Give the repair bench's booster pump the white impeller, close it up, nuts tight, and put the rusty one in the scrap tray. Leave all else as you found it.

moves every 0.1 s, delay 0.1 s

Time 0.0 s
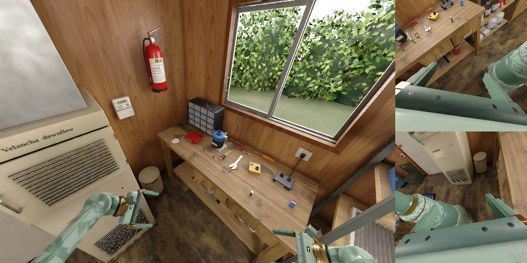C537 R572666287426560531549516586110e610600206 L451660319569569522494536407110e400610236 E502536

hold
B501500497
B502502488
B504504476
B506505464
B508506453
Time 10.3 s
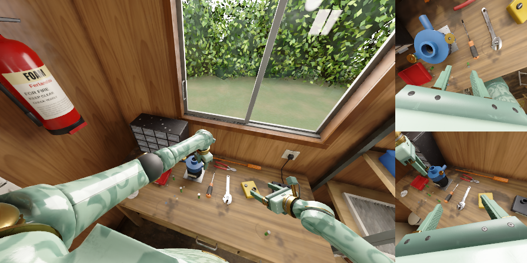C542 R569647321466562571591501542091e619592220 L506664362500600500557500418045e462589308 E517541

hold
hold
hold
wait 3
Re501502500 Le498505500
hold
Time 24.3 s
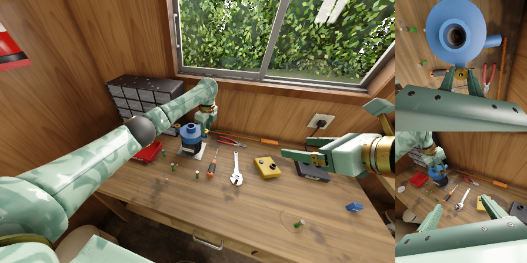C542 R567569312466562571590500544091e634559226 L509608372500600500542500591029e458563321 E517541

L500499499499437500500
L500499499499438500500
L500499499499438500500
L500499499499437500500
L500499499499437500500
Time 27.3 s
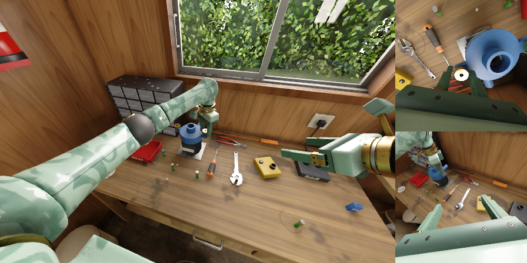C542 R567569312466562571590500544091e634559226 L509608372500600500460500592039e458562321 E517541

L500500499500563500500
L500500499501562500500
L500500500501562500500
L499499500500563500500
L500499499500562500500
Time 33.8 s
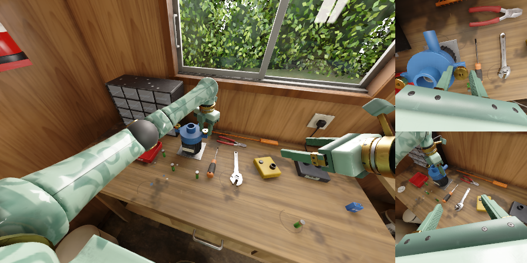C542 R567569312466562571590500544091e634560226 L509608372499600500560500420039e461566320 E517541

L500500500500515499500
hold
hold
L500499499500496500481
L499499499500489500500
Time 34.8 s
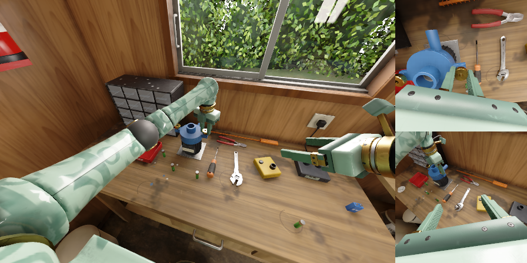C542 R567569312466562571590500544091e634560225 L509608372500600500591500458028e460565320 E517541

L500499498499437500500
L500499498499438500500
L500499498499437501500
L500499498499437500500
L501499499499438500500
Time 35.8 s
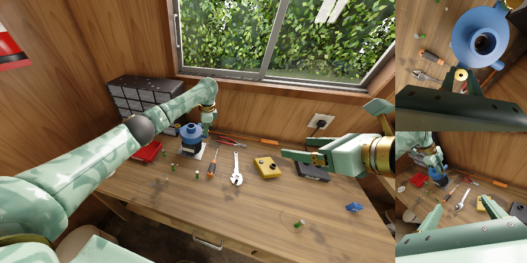C542 R567569312466562571590499544091e634560226 L509608372500600501476500597027e458562321 E517541

L501499499499437500500
L501499499499438500500
L501499500499438500500
L500499500499437500500
L500499500500438500500
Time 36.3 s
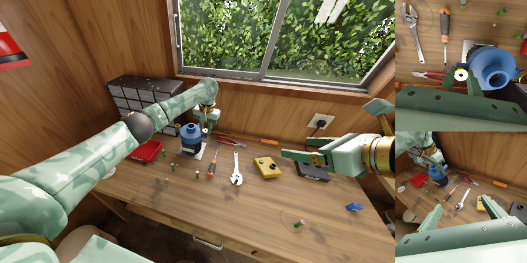C542 R567569312466562571590499544091e634560226 L509608372500600500402500521027e457560322 E517541

L500499500500437500500
L500499500500438500500
L500499500500437500500
L500499500500442500512
L500499500500465500500
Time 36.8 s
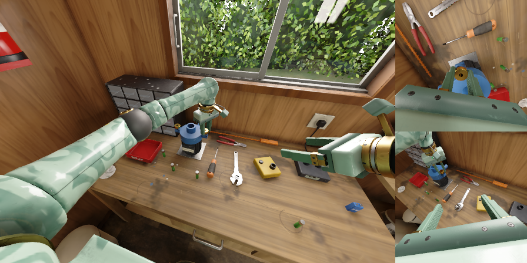C542 R567569312466562571590500544091e634560226 L509607372500600500438500421027e456558323 E517541

L500499500500494500500
L499500499500527500500
L499500499500550500500
L499500499500561500500
L500499500500562500500
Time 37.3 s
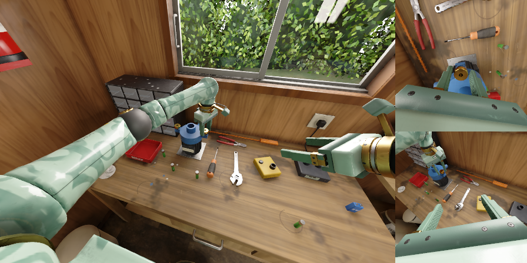C542 R567569312466562571590500544091e634560226 L509607372500600500419500441039e456559322 E517541

L500500500500563500500
L500500499500562500500
L500500499500563500500
L501499499500562499500
L500499500500562500500
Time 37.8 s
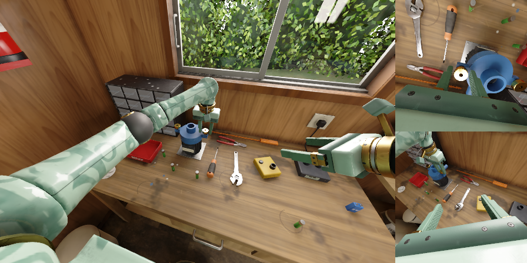C542 R567569312466562571590500544091e634560226 L509607372500600500412500547039e457561322 E517541

L499499500500563500500
L500500500500563500500
L500500499500562500500
L500499499500562499500
L500499499500563499500
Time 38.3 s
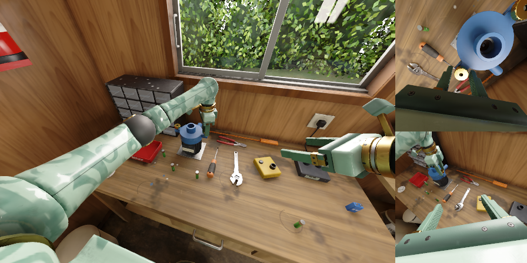C542 R567569312466562571590500544091e634560226 L509607372500600500504500600039e458563321 E517541

L500500500501563500500
L500500500501562500500
L500499500500562500500
L499499500500562500500
L499500500500563499500
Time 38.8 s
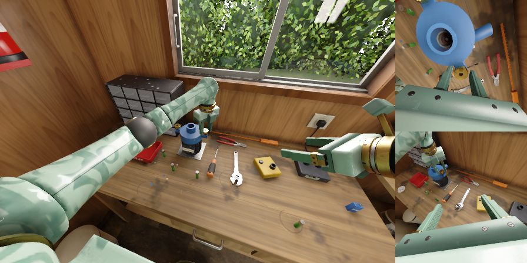C542 R567569312466562571590500544091e634560226 L509607372500600500592500540039e460564320 E517541

L500500499500563499500
L500500499500562500500
L500499499501562500500
L500499500500562499500
L500500500500557499481
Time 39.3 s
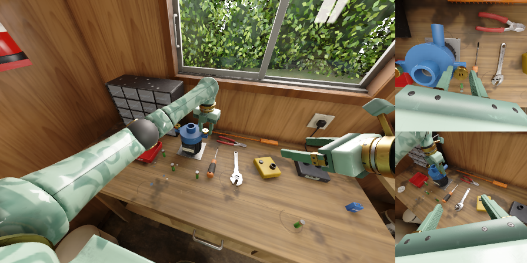C542 R567569312466562571590500544091e634560226 L509607372500600500576500435039e460565320 E517541

L500500500500534500500
L500500499500505500500
L500500499500473500500
L500500499500450500500
L500500499500439500500
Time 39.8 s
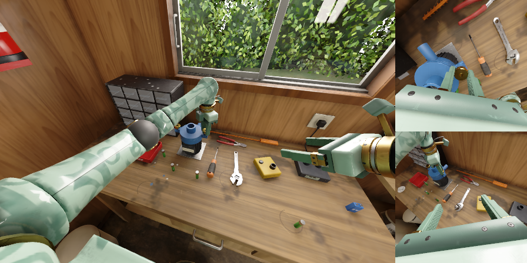C542 R567569312466562571590500544091e634560226 L509607372500600500565500424029e460565320 E517541

L500500499500438500500
L500500499500438501500
L500500499500438501500e497495503
L500500499500438501500
L500500499500437500500
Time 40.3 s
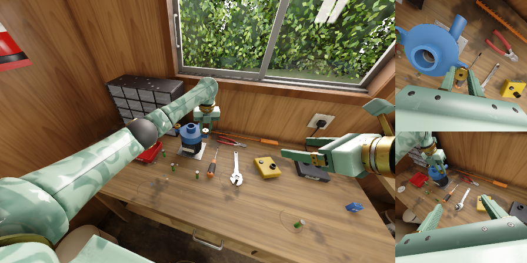C542 R567569312466562571590500544091e634560226 L509607372500600500597500524029e459564321 E517541

L500500499500437500500
L500500499499438501500
L500500499499438500500
L500500499499438500500
L500500499499438500500
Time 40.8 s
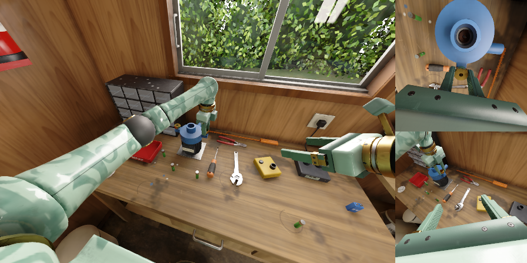C542 R567569312466562571590500544091e634559226 L509607372500600500520499598029e458562321 E517541

L500500499499437500500
L500500499499437500500
L500500499499437500500
L500500499499438500500
L500500499499438500500
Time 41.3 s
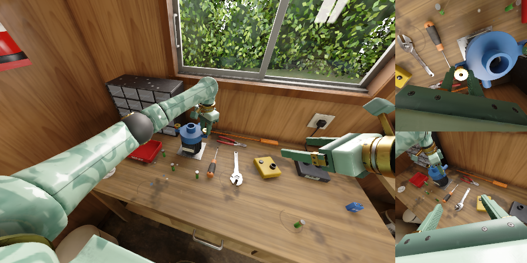C542 R567569312466562571590500544091e634559226 L509607372500600501421500561029e457560322 E517541

L500500499500438500500
L500500499500438500500
L500500499500437500500
L500499500500438500500
L500497500500437500500
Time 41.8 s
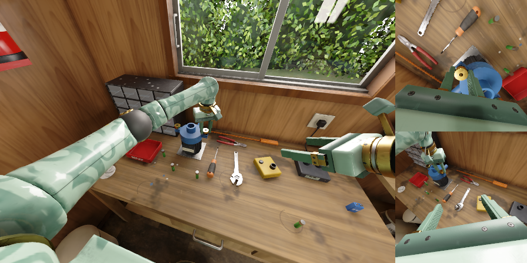C542 R567569312466562571590500544091e634559226 L509607372500600501410500456029e456558323 E517541

L500496500500441500500
L500496499500462500500
hold
hold
hold
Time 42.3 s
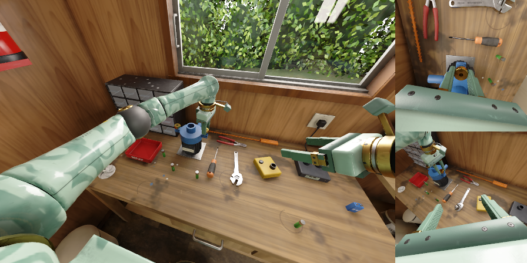C542 R567569312466562571590500544091e634559226 L509606372500600500458500409029e456556323 E517541

hold
hold
L499498499
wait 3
L498491497500502500500
L496484492500505500500
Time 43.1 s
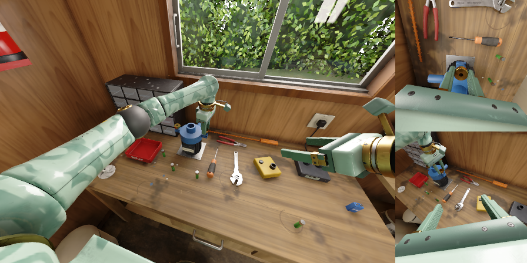C542 R567569312466562571590500544091e634559225 L508605371500600500457500410029e455556323 E517541

L487489479500512500500
L478503466499519500500
L470517456499527500500
L468524451499533500500
L468530449499537500500
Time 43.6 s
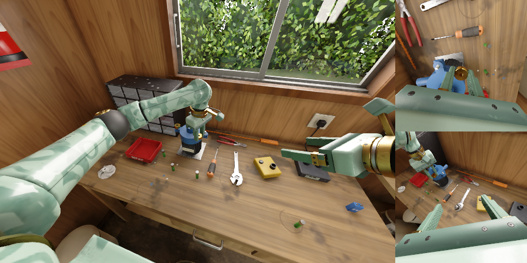C542 R567569312466562571590500544091e634559225 L498607354500600502426501432029e433562322 E517541

L469534450498539500500
L470538452498539501500e463532478
L472539456499537500500
L476540462500533500500
L481537469500527500500
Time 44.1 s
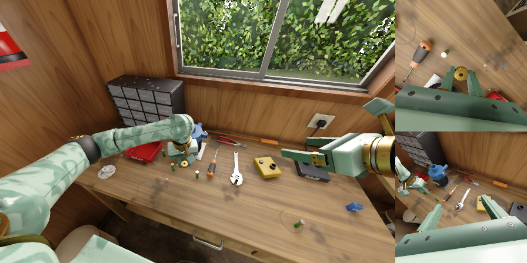C542 R567569312466562571590500544091e634559226 L482629329500600501400500497029e414577311 E517541

L487533478500521500500
L492527486500515500500
L495522493500509500500
L498517497500505500500
L499513499500502500500
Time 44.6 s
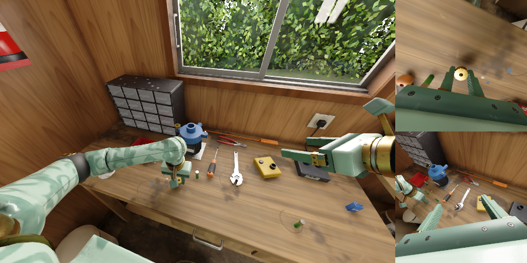C542 R567569312466562571590500544091e634559226 L479641324500600500401500517029e410585304 E517541

L500509499500501500500
L500505499
L500501500
hold
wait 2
L500500500500500500515
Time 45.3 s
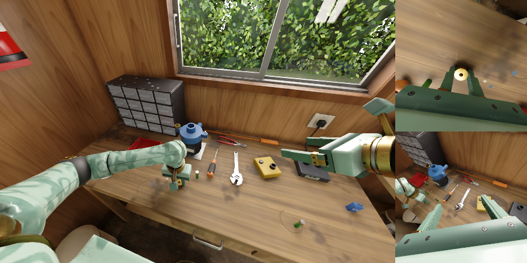C542 R567569312466562571590500544091e634559226 L479643324500600500402500518029e410586303 E517541

hold
hold
hold
L500497500
L499487501500503500500
L499475505500509500500
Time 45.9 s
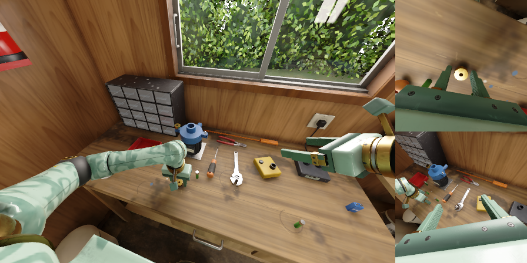C542 R567569312466562571590500544091e634559226 L479642324500600500402500518044e410585304 E517541

L498463516500522500500e501484512
L498455529500535500500e504480515
L497454538500545500500e507479516
L496455543500550500500e510480516
L496459544500553500500
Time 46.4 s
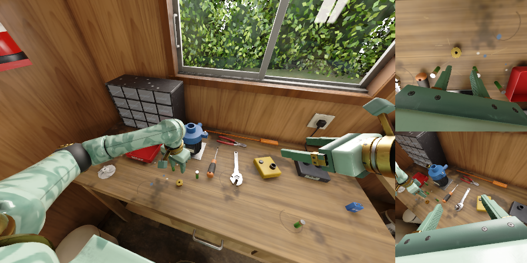C542 R567569312466562571590499544091e634560226 L478620340500600500433500574044e412575311 E517541

L496461545500554500500
L496463545501553500500
L496464547501553499500e525489513
L496468550501553499500e529486514
L495474552501551500500e531480515
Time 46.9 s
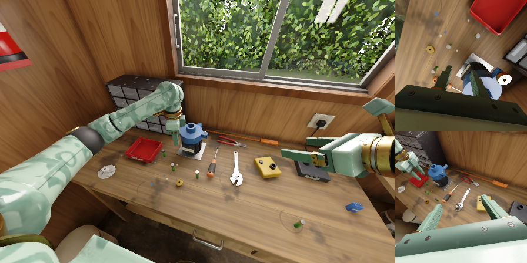C542 R567569312466562571590499544091e634560226 L476602361501600499512501599044e423567319 E517541

L495484550502544500500e532482513
L496497542502535500500
L497512527502526500500
L498521514501519501500
L499523505501511501500
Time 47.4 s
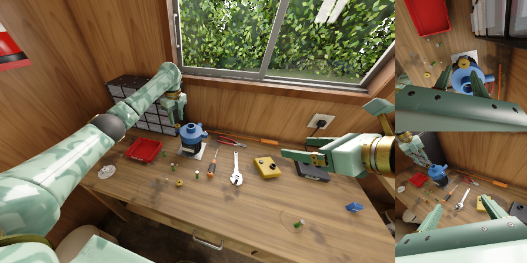C542 R567569312466562571590499544091e634559226 L473600381501600499571500570044e437564322 E517541

L500519502
L500514500
L499510500
L499505500
L500502499501500500472
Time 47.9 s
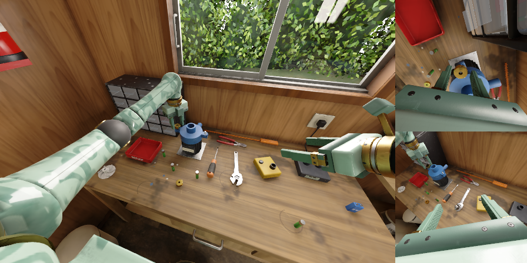C542 R567569312466562571590500544091e634559226 L473608383500600499575500566044e438567321 E517541

hold
hold
L500500500
hold
hold
L500500499500496500500
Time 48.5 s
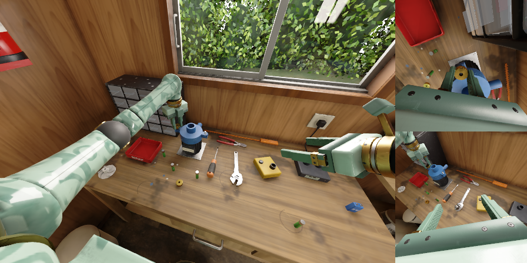C542 R567569312466562571590500544091e634560226 L473608382500600500575500566029e438567321 E517541

L500500498500489500500
L500500498500470500500
L500500498500451500500
L500500499500440500500
L500500499500437500500
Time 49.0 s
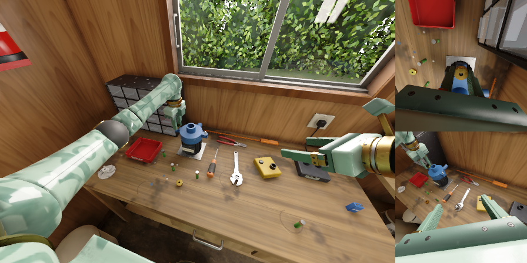C542 R567569312466562571590500544091e634559225 L473608382500600500523500597029e437567321 E517541

L500500498500437500500
L500500498499437500500
L500500498499438500500
L500500498499438500500
L500500498499437500500
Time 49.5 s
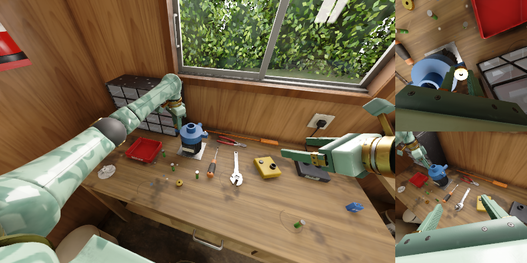C542 R567569312466562571590500544091e634559225 L473608382500600501423500563029e435565322 E517541

L500500498499437500500
L500500498499437500500
L500500498499437500500
L500500498499437500500
L500500498499437500500
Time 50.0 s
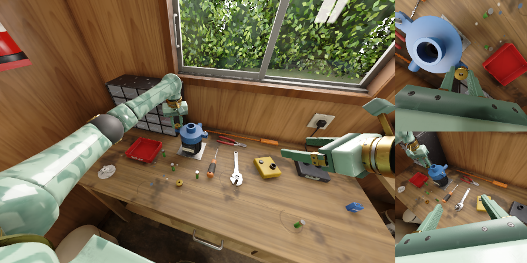C542 R567569312466562571590500544091e634559225 L473608382500600501409500458029e434562322 E517541

L500500498499437500500
L500500498499441500500
L500500498499457500500
L500500498499476500500
L500500498499485500500
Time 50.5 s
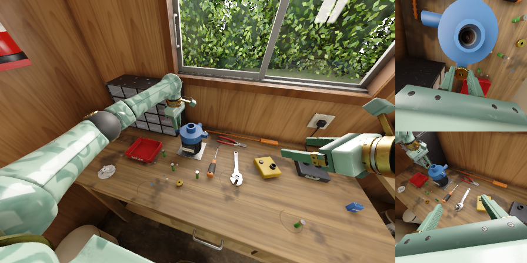C542 R567569312466562571590500544091e634559226 L473608382500600501472501404029e433560322 E517541

L500500498499487500500e502503500
L500500498499488500500
L500500498499488500500
L500500498499488500500
L500500498499488500500e498493501
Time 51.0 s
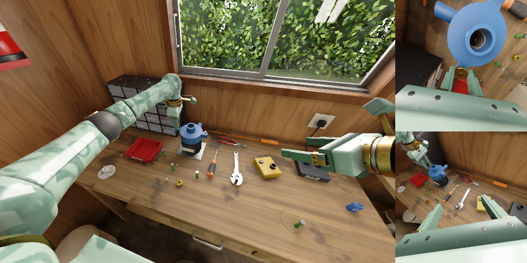C542 R567568312466562571590500544091e634559226 L473608382500600501494501400029e433560322 E517541

L502500498499488500500e496479504
L501500498499489500510e494466505
L500500498499496500500
L498499500500506500500e498488502
L499500500500529500500
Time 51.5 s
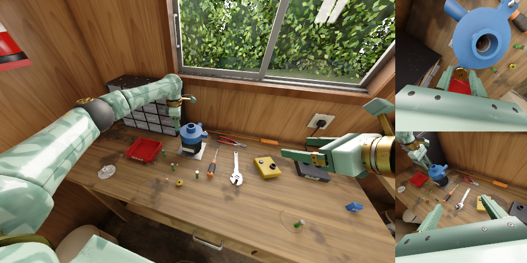C542 R567569312466562571590500544091e634559226 L473608382500600500504500400039e430551324 E517541

L499499500500550500500
L500499499500560500500
L500499499500562500500
L500500500500562500500
L500500500500563500500
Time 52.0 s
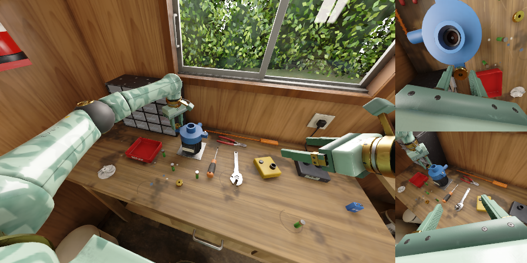C542 R567569312466562571590500544091e634559226 L473608382500600500418500443039e431553324 E517541

L500500500500563500500
L500500499500562500500
L500500499500562500500
L499499500500563500500
L500499500500563499500
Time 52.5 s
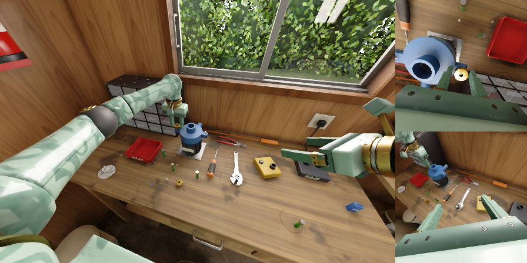C542 R567569312466562571590500544091e634559226 L473608382500600500413500549039e432557323 E517541

L500499500500562500500
L500500499500562500500
L500500499500562500500
L500500500500563500500
L500500500500562500500
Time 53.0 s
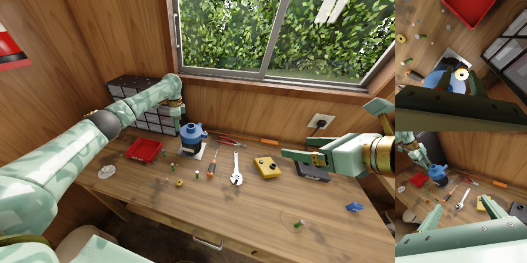C542 R567569312466562571590500544091e634559226 L473608382500600500507500600039e433560323 E517541

L500499499500562499500
L499499499501558499481
L499500500501534500500
L499500499500505500500
L499500500500473500500
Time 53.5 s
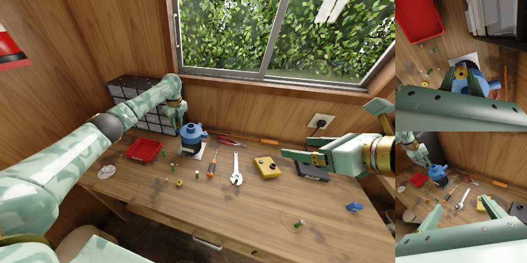C542 R567569312466562571590500544091e634559226 L473608382500600500571500570029e434562322 E517541

L499500500500450500500
L499500499500439501500
L499500499500437501500
L499500499499437501500
L498500499499437500500e497491502
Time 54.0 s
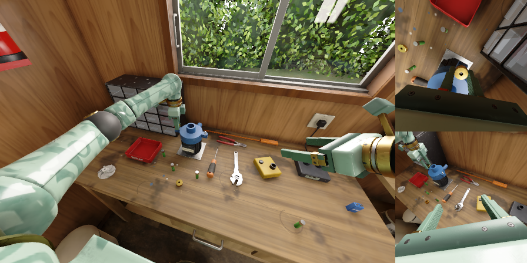C542 R567569312466562571590500544091e634559225 L474608382500600500479500598029e433560323 E517541

L498500498499437500500
L499500498499437500500
L499500498499436500500
L499500497499437500500
L499500497499438500500
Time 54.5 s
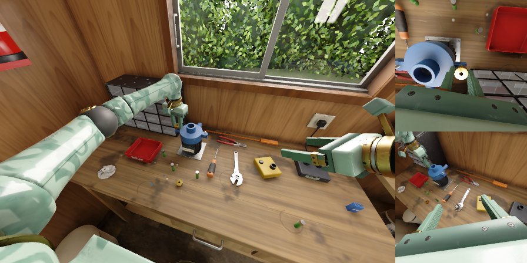C542 R567569312466562571590500544091e634559225 L473608382500600501403500523029e431556323 E517541

L499500497499438500500
L500500497499437500500
L500500497499437500500
L500500497499437500500
L500500497499437500500
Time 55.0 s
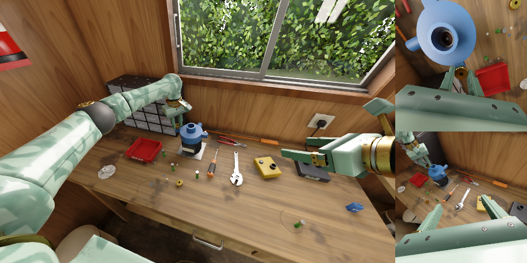C542 R567569312466562571590500544091e634559225 L473608382500600501437500423029e431553324 E517541

L501500498499437500500
L501500498499442500510
L501500498499465500500
L501500498499495500500
L500499499500527499500
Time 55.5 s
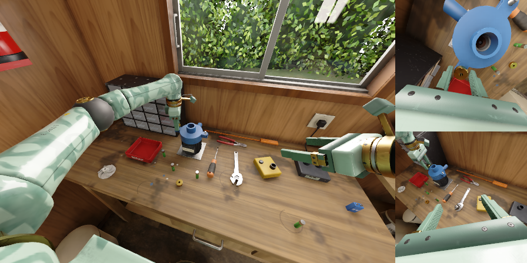C542 R567569312466562571590500544091e634559226 L473608382499600500504500400039e431551324 E517541

L500499499500550499500
L499500500500560500500
L500500500500562500500
L500500499500563500500
L500499500500563500500
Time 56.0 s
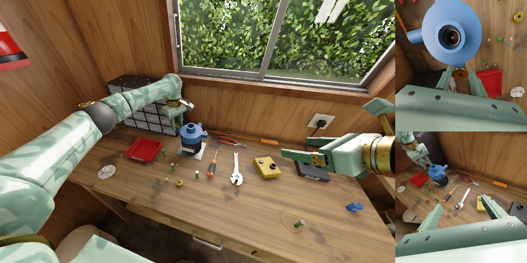C542 R567569312466562571590500544091e634559226 L473608382500600500418500443039e431554323 E517541

L500500500500562500500
L500500499500562499500
L500500499500562500500
L499499500500562500500e501502500
L500499500500562500500
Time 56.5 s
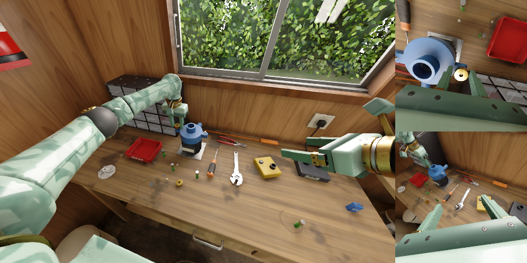C542 R567569312466562571590500544091e634559226 L473608382500600500413500550039e432557323 E517541

L500499500500562500500
L500500499500563499500
L500500499500563499500
L500500499501562500500
L500499500501562500500
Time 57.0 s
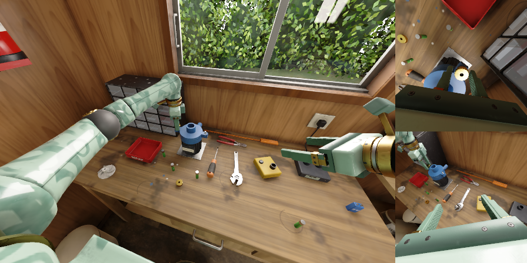C542 R567568312466562571590499544091e634559226 L473607382500600500507500600039e433560323 E517541

L500500500500562500500
L500499500500558500500
L500500499500538500500
L500500499500515500500
hold
